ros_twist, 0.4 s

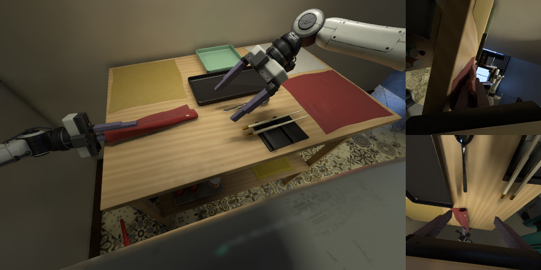R 473 -203 84, 1 71 -71, -100 0 -1, 126. L 503 98 30, 0 -100 -10, 43 -9 90, 13. Base. Head -17 54. Camera 140 -22 423, 56 -17 -81, -30 -96 0

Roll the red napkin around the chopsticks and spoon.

right_twist: {linear: {x: 0.000, y: 0.000, z: 0.000}, angular: {x: 0.00, y: 0.00, z: 0.00}}
right_gripper: {position: 0.126}
left_twist: {linear: {x: 0.008, y: -0.001, z: 0.003}, angular: {x: 0.02, y: 0.46, z: 0.02}}
left_gripper: {position: 0.010}
cmd_vel: {linear: {x: 0.000, y: 0.000}, angular: {z: 0.000}}
head: {pan: 0.00, tilt: 0.00}
